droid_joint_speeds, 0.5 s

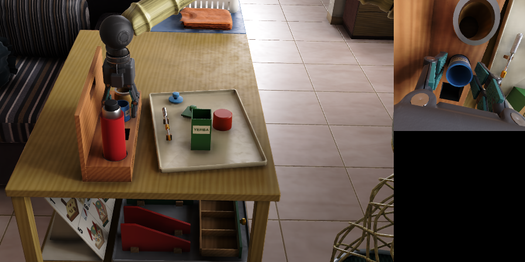R joints 103 11 58 64 115 71 125, 923 15 83, 0 -1 -100, -98 -18 0, 59. Torso joints 593. Camera 502 1185 838, 14 -82 -56, -98 -19 3

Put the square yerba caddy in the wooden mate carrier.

[0.24, 0.11, 0.04, 0.32, 0.06, 0.08, 0.16, 0.47, -0.001]
